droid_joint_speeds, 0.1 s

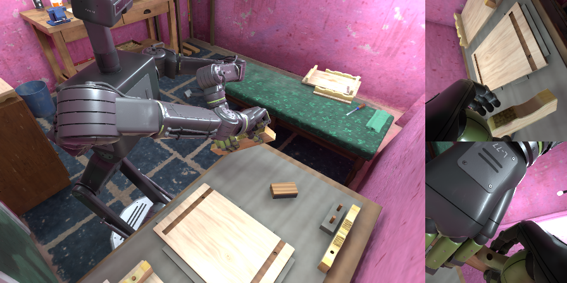R joints 135 24 -137 108 -135 -6 -138, 506 25 276, 54 25 -80, -5 96 26, 19, tips 15 27 125, 24 61 125, 6 61 125, -10 44 56, -22 42 51. L joints 80 27 -65 125 66 -92 -8, 409 30 217, 48 29 -83, -8 96 28, 48, tips 15 -15 124, 21 -78 126, 4 -78 125, -12 -78 122, -27 -81 109. Torso joints 441. Base. Camera 545 -572 797, -23 69 -69, 95 32 1

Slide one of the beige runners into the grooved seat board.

[0.00, 0.00, 0.00, 0.00, 0.00, 0.00, 0.00, 0.95, 0.000, 0.000, 0.000, 0.000, 0.000, 0.000, 0.000, 0.000, 0.000, 0.000, 0.000, 0.000, 0.000, 0.000, 0.000, -0.04, 0.02, -0.02, 0.01, -0.05, 0.03, -0.01, 0.59, 0.000, -0.013, 0.000, 0.000, 0.030, 0.000, 0.000, 0.019, 0.000, 0.000, 0.018, 0.000, 0.000, 0.000, 0.000, 0.000, 0.000, 0.000, 0.00]
